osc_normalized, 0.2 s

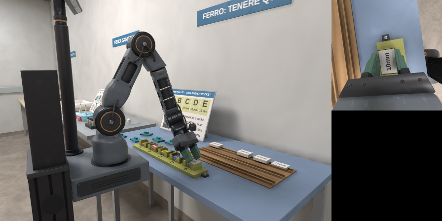R 352 -162 53, 7 -64 -77, -99 -11 0, 39. Base. Camera -182 -823 395, 52 84 -17, 85 -53 -2

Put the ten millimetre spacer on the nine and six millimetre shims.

[0.000, 0.000, -0.002, 0.005, 0.000, 0.002, -0.04, 0.000, 0.000, 0.000]
